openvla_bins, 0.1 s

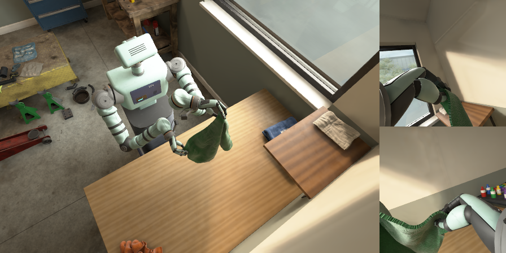R -17 138 1086, 86 47 19, -25 72 -64, 0, tips 13 31 105, 19 41 105, 7 42 106. L 141 -41 854, 69 65 31, -70 49 52, 0, tips 13 -32 105, 19 -43 106, 4 -43 106. Base. Camera 1342, 3 -48 -88

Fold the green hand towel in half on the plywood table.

121 131 125 126 116 130 0 128 128 128 128 128 128 128 128 128 130 129 136 136 130 138 0 128 128 128 128 128 128 128 128 128 128 128 128
